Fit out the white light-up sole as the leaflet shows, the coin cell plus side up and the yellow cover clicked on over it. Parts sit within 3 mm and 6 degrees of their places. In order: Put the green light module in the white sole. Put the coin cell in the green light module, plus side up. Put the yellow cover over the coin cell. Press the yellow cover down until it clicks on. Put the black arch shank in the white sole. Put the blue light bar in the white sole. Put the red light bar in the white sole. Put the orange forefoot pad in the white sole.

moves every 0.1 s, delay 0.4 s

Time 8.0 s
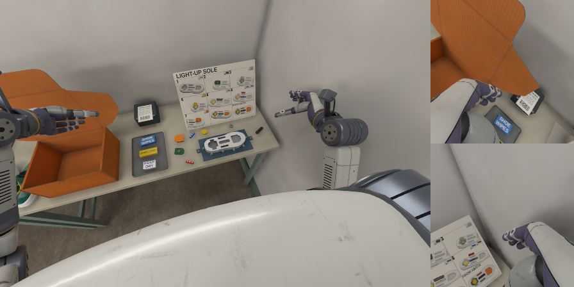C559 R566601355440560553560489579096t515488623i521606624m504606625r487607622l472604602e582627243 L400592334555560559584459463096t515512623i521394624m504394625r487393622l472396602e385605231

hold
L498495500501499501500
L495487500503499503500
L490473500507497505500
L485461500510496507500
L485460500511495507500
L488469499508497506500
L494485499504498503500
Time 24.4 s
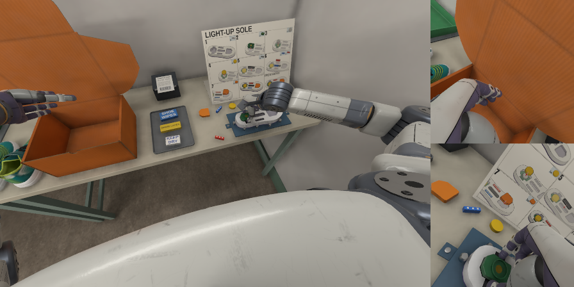C559 R535626364496600502472497596025t515519625i515572626m506545563r490543556l478542551e619571303 L393575334544555571590474464096t515512623i521394624m504394625r487393622l472396602e382601233

Rr500500502
Rr500500502
Ri500501500
Rt500493501i500509501m500500501
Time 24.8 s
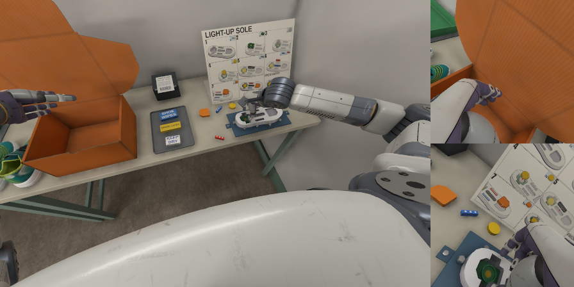C559 R535624364497600502472497596026t515518625i515575626m506543572r490541561l478539556e620570303 L393575334544555571590474464096t515512623i521394624m504394625r487393622l472396602e382601233

Rt500483501i500520501r500500501
Rt500474499i500526498r500500502
Rt501476498i501521497
Rr500500502
hold
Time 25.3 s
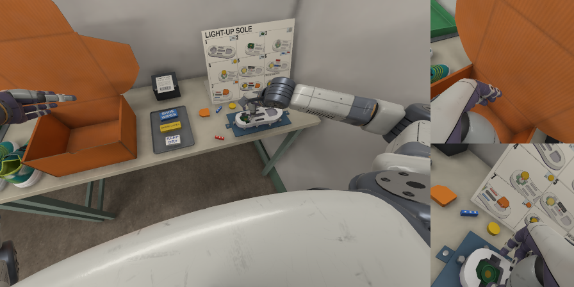C559 R535624364497600502472497596032t515515625i515581626m506543574r490541563l479539559e620570303 L393575334544555571590474464096t515512623i521394624m504394625r487393622l472396602e382601233

Ri500501500
hold
R501500501t499508502i499492502
R505499507500503500500t499516501i499488502
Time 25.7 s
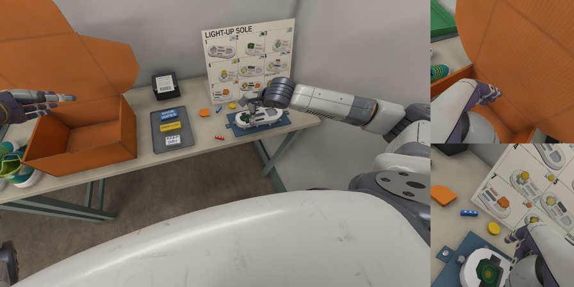C559 R535624364497600502472497596071t516489623i515605624m506543574r490540566l479539559e620570303 L393575334544555571590474464096t515512623i521394624m504394625r487393622l472396602e382601233

R511499514500508500500t500515500i500488501
R520499526499518500500t500511496i500488495
R527500536499527500500t500508491i500489490
R532500543499536499500t501511484i501487483
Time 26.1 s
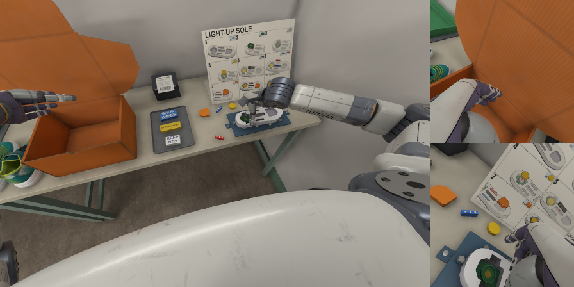C559 R536623365497600502473497596061t515495625i515599625m506543574r490540566l479539559e620570303 L393575334544555571590474464096t515512623i521394624m504394625r487393622l472396602e382601233

R534500545499541499500t500510486i501490487
R534501545499544499500t501512490i502490492e473510524
R534503545499544499500t499501499i499501501e468509526
R529514540499541498500t500505498i500496498m500500498r500500498l500501499e465512525
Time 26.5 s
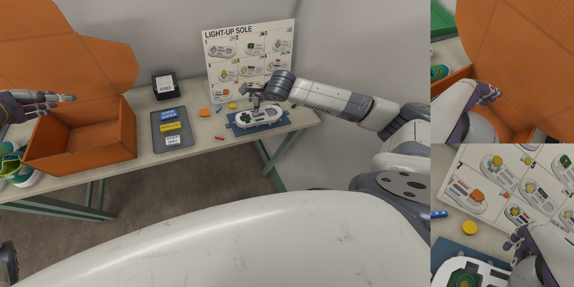C559 R545623377497600502504498600037t516510616i515582616m506543574r490540566l479539559e616572306 L393575334544555571590474464096t515512623i521394624m504394625r487393622l472396602e382601233

R524526532499536499500t500504499i500497499m500501500r500499500l500501500e465515521
R514532519499526499500t500501498i500499498m500500501
R507528508500515499500i500499500m500500501r500500501l500500501
R501518501500506499500t500501499i500497499m500500499r500501499l500500499
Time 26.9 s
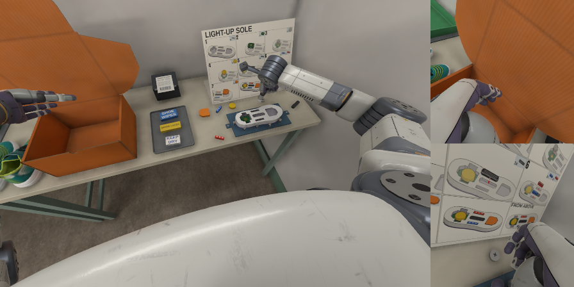C559 R558625393499600501556500583026t516518608i516576609m506543574r490540566l479539559e606576315 L393575334544555571590474464096t515512623i521394624m504394625r487393622l472396602e382601233

Rt500499500i500499500m500501500r500501500l500499500
Rt500502500i500498499m500500499r500500499
Rt501500500i500500501m500500501r500500501l500500501
Rt501503500i501497500m500499500r500500499l500501500
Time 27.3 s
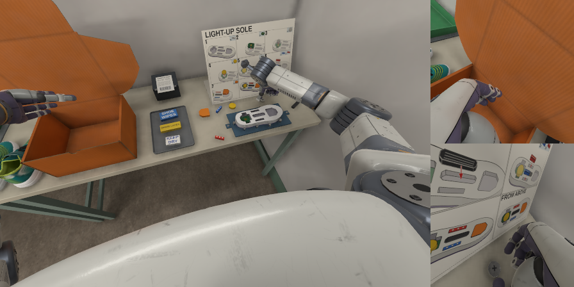C559 R561635398500600500575500566023t516520606i517572607m506544574r490540566l479539559e598581318 L393575334544555571590474464096t515512623i521394624m504394625r487393622l472396602e382601233

R500502500t501501500i500499500r500500501
R500507501t500503500i500497499m500500499r500500499l500500499
R500511501t500500501i499501500m500500501r500500501l500499500
R500512501m500500501
R500510500m500500501
